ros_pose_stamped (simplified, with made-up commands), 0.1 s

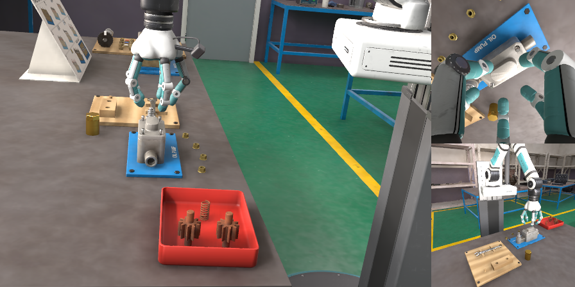R 553 156 139, 0 0 -100, 97 24 0, 55, tips 0 -36 147, 45 -14 147, 21 29 147, -21 29 146, -44 -14 147. Camera 346 1198 441, 6 -94 -35, -99 -10 9
pose: {position: {x: 0.5534, y: 0.1561, z: 0.1386}, orientation: {x: -0.616, y: -0.787, z: -0.001, w: 0.001}}
gripper: {position: 0.0553}
thumb: {thumb_x: 0.0000, thumb_y: -0.0355, thumb_z: 0.1467}
index: {index_x: 0.0451, index_y: -0.0140, index_z: 0.1470}
middle: {middle_x: 0.0210, middle_y: 0.0291, middle_z: 0.1465}
ring: {ring_x: -0.0208, ring_y: 0.0289, ring_z: 0.1463}
little: {little_x: -0.0445, little_y: -0.0140, little_z: 0.1468}

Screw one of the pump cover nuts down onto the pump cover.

pose: {position: {x: 0.5543, y: 0.1563, z: 0.1384}, orientation: {x: -0.617, y: -0.787, z: 0.000, w: 0.001}}
thumb: {thumb_x: 0.0000, thumb_y: -0.0349, thumb_z: 0.1467}
index: {index_x: 0.0379, index_y: -0.0127, index_z: 0.1470}
middle: {middle_x: 0.0212, middle_y: 0.0291, middle_z: 0.1467}
ring: {ring_x: -0.0206, ring_y: 0.0286, ring_z: 0.1462}
little: {little_x: -0.0386, little_y: -0.0126, little_z: 0.1468}
